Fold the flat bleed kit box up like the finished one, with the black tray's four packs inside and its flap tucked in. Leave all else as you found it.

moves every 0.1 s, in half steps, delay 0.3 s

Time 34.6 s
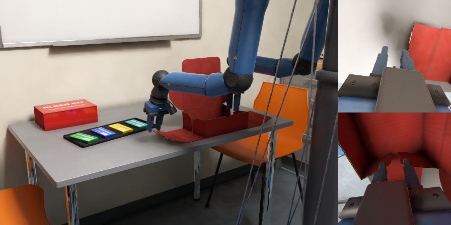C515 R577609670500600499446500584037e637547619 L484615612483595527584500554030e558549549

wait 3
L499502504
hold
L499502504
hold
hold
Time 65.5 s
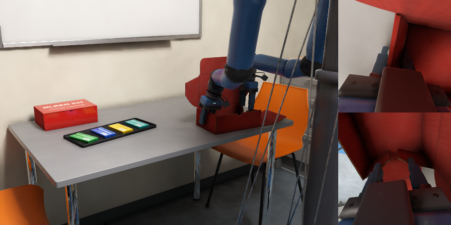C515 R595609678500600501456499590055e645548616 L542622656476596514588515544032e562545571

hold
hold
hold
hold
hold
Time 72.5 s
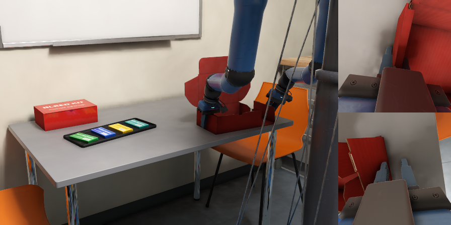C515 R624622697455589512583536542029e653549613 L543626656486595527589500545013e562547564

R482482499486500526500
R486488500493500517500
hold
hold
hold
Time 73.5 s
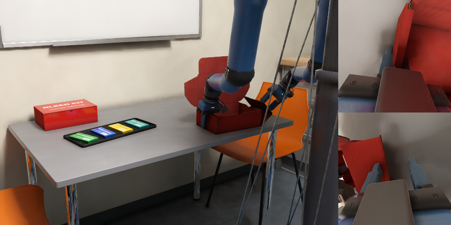C515 R617614695431572500567565535061e654548619 L542626656486595527589500546013e562547564

R447488484498500502500
R447484484503502491500
R449484484508502485496
R453488481509500480500
R455492481511500478491
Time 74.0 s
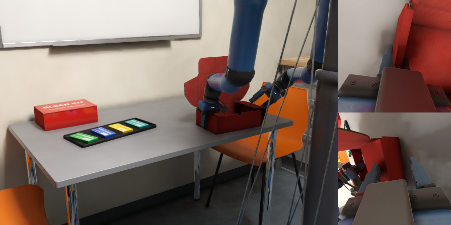C515 R604610690426568497563570532066e653549616 L542626656486595527589500546013e562547564

R461502484511500480500
R467512485509500480496
R478518489511500478500
R489522496512500474500
R493528497512500472496
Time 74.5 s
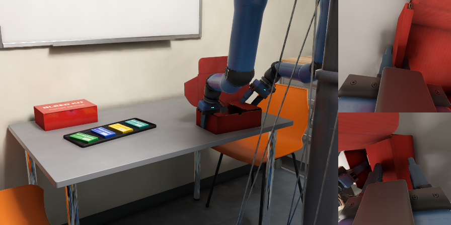C515 R593609685440580504575554538053e653549608 L542626656486595527589500546013e562547564

R494530499512500472500
R494532499512500472500
R496534499512498472500
R498534498510498472497
R503532495508500471500
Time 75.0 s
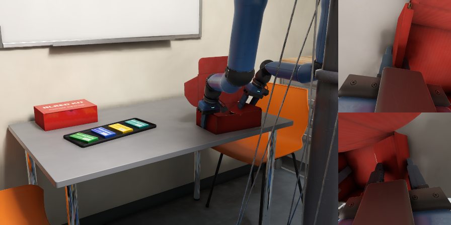C515 R593614684464592517586526543050e653549606 L542626656486595527589500546013e562547565

R507530491505500469497
R511528492501500469488 L502516500
R512524496501500469500
R510520500503502469490
R509516503503502479490
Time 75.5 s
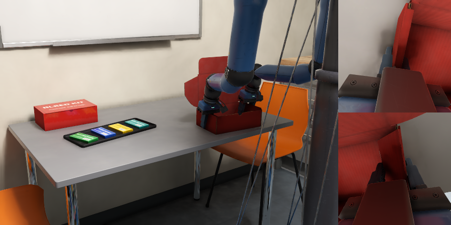C515 R595621684492597525589496545040e650549609 L542626656486595527589501545014e562547564

R504512501501500492490
R504510501502500498490
R507510503502500498490
R509508503502500498490
R509506503504500497490
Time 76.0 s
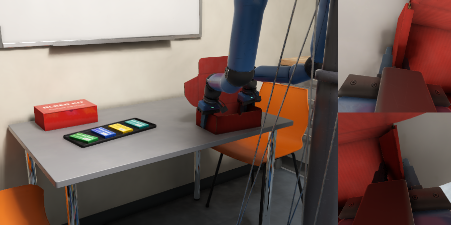C515 R597621684504596528588484545034e648549611 L542626656486595527589500545014e562547564

R507506503504500497490
R505506503501500496490
R504506501501500496490
R502506502501500496490
R502506502501500496490
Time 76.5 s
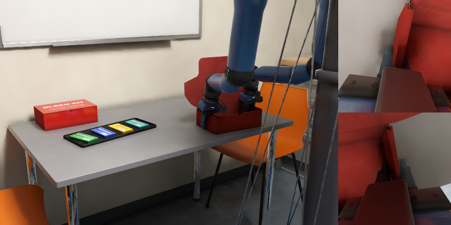C515 R598621685502596529588485545024e649549610 L542626656486595527589500545013e561547564

R502506502501500494490
R502506502503500493490
hold
hold
hold
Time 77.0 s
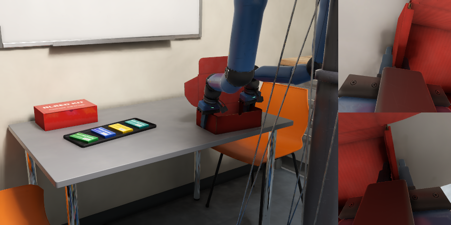C515 R599621685501596529588485545020e649549610 L542626656486595527589500545014e562547564

hold
hold
hold
hold
hold
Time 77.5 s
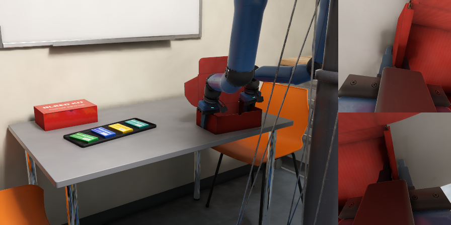C515 R599621685502596529588485545019e649549610 L542626656486595527589501545014e562547564

hold
hold
R505504503511498504510
R509500505520496511504
R515504508517498507500
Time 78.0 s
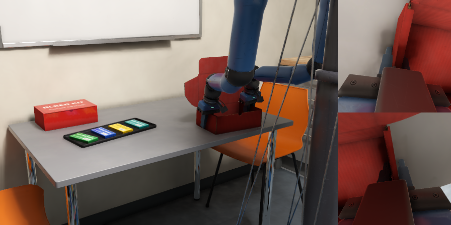C515 R599621685502596529588485545019e649549610 L542626656486595527589500545014e562547564

R518512511509500503500
R514522510
R511530506
R509536505
R509536505
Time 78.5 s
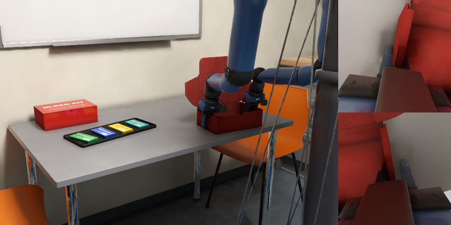C515 R600622686492593537589490545026e654549604 L543626656487595527590500544013e562547565

R511536504
R511534504
hold
R509532505500502498492 L498516498502500500512
R498524498491502505500 L498512498
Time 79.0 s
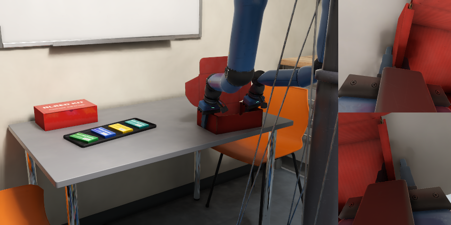C515 R600625686492593536588489545025e653549606 L543626656487595527590500544013e562547565

R489514492484502515500 L498508498
R487512496490500512500 L498506498
R494510501499500504500
hold
hold
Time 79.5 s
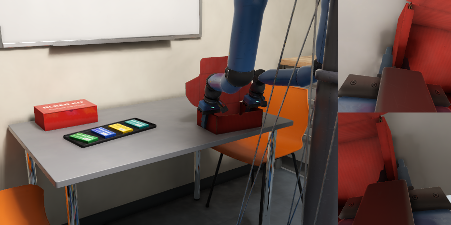C515 R599626684486595527589500546017e653549606 L543626656487595527590500544025e562547564

hold
hold
R502490498502502500520 L503480495502498500513
R507464491502502500527 L507450491502498500519
R510430484 L510422486
R515404477500502500533 L511410478502500500519
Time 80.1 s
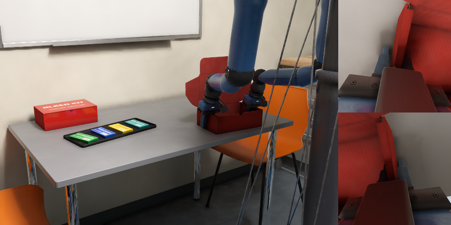C515 R599625684486595527589500546017e653549606 L543624655487595527589500545025e562548563

R523398480 L502408473
R532408495 L488418474500498500504
R553442528 L455448470498496500500
R574476557498502498500 L424478469496494499503
R582490570496502499500 L410492467495492497500
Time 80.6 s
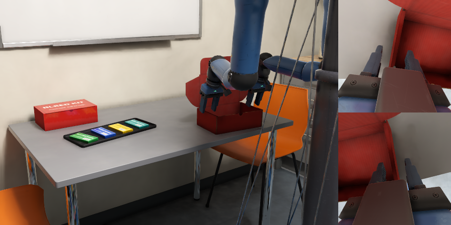C515 R604601680486595528589500545050e658549599 L544601649486595528589499546055e563549554

R584492572496502499500 L408492468498492498504
R586492570 L410494465498492500500
R586492570497502496500 L410492465496490501504
R586492572497502496500 L410492465496490499500
R581492566498502498500 L416494468496492499500
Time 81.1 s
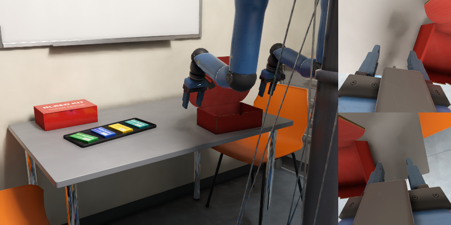C515 R625597698487596525590501544050e653549606 L521597640486596525586499552062e561549553

R551496541 L449496482
L483498495
R502500500
hold
hold
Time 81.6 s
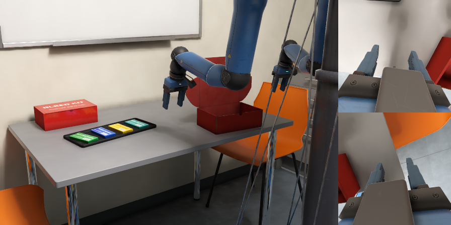C515 R641595711488597523591501543050e653548618 L504596633486597521583499556066e557548555

hold
R500498500 L500500500
R500496498 L502500498
R501498496
hold
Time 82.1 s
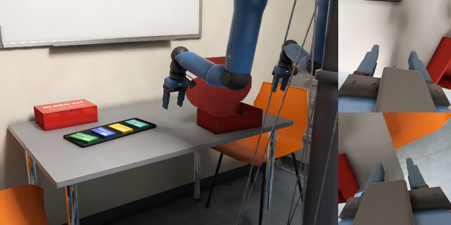C515 R641595711489596524591500542050e653548618 L504596633486597521583500556066e557548555

hold
hold
hold
B505505495
B513513487
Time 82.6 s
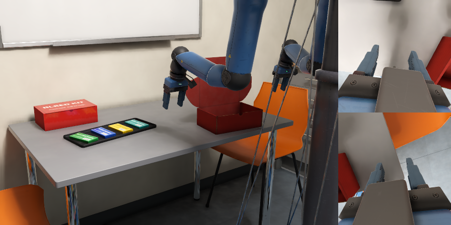C515 R641595710489596524591500542050e653549617 L505595633486597522583500556066e557548555

B522521478
L490504502 B528526473
B533530469
B534531468
B532529469
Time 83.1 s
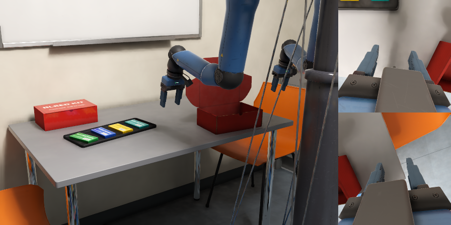C515 R639595711490596525593500537050e645549618 L498595642487597522586500551066e546548561

B526524473
R504500499500500500500 B520518479
B512512487
R506498497
hold
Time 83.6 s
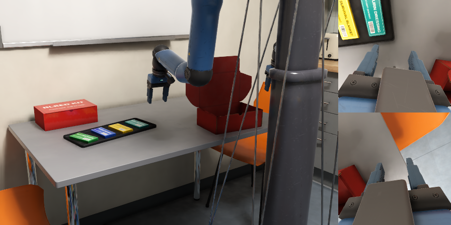C515 R634595714493597525596500527050e630549620 L486596661490597523591499542066e526548575

hold
hold
hold
hold
hold
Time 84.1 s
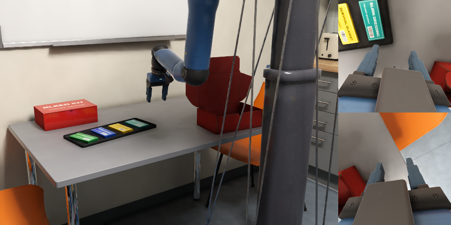C515 R635595714493596525597500526050e629549620 L486595661490597524591500541066e524548576

hold
hold
L498502500500498500500
L477526508493488497500
L452552517489476492500
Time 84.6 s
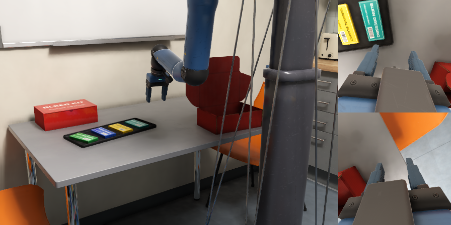C515 R634595714493597525597500526050e629549620 L486595662490597524591500541066e524548576

L438560520486470490500
L434554516486470490500
L427538513487472492500
L428522507487474492500
L454510501491482495500
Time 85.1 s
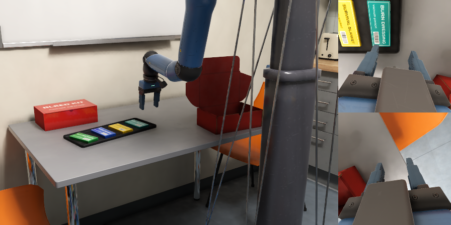C515 R634595714493597525597500526050e629549620 L473608665493599512581498559066e516545588

hold
hold
L502498500
hold
hold
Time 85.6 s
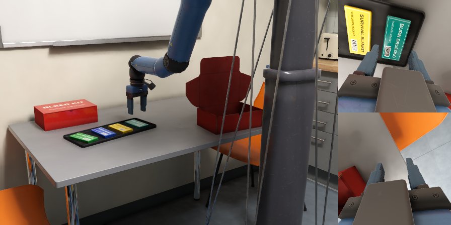C515 R634595714493597525597500526050e629549620 L463611666496600505572500569066e508540597

L493542505500502500500
L487578510500504500500
L491568507
L499540504
L500520500
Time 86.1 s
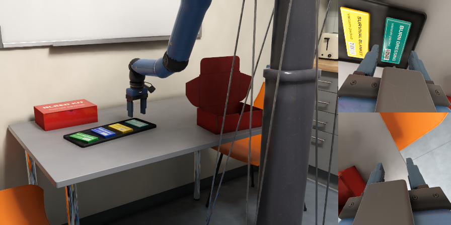C515 R634595714493597525597500526050e629549620 L462620667496600505573500568066e506538600

L500508500502502502487
L500504498
L502504498500500500500
hold
hold
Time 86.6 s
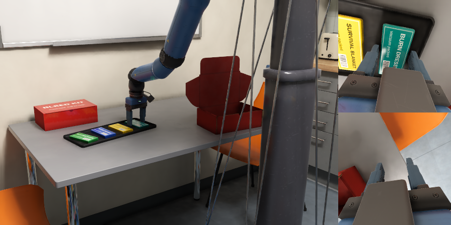C515 R634595714493597525597500526050e629549620 L461626668495600506574500567066e504537603

hold
L500502500500500500494
hold
hold
L500454500
L502408500
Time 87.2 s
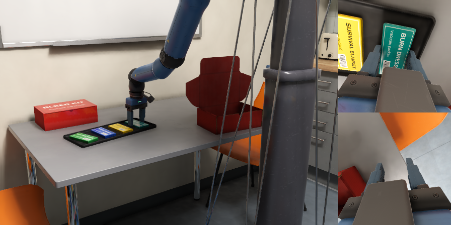C515 R634595714493597525597500526050e629549620 L461626668495600505574500568058e504537603

L509390493
L524396482
L547418466498504500500
L571446451498506498500
L584472443500506498500
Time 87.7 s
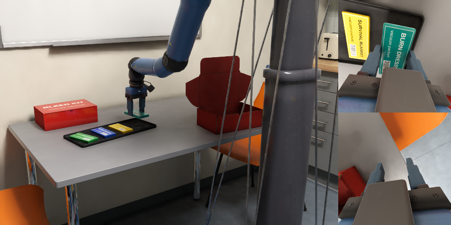C515 R634595714493597525597500526050e629549620 L463607667495600506574500568058e509541595

L590490438500506500500
L594498437500506500500
L594500439500506498500
L597500445500508498500
L600500452498508498500
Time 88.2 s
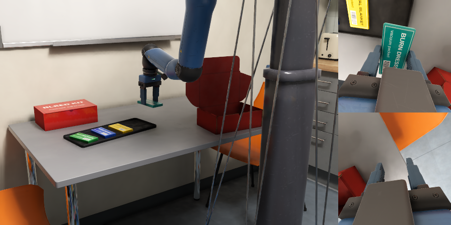C515 R634595714493597525597500526050e629549620 L484597653495600506577500564058e523548576

L604500468498506500500
L607500488500506500500
L608500506500508498500
L607500522500508498500
L605502537500506498500
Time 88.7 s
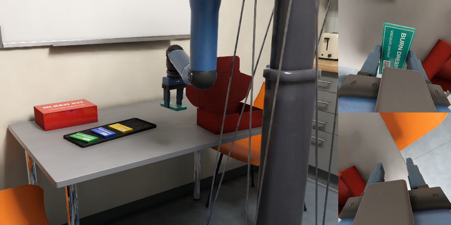C515 R634595714493597525597500526050e629549620 L511597641495600505581501559058e530549560

L604502545502506498500
L602500547502506498500
L603500549500506498500
L603500549500506498500
L603500549500508498500
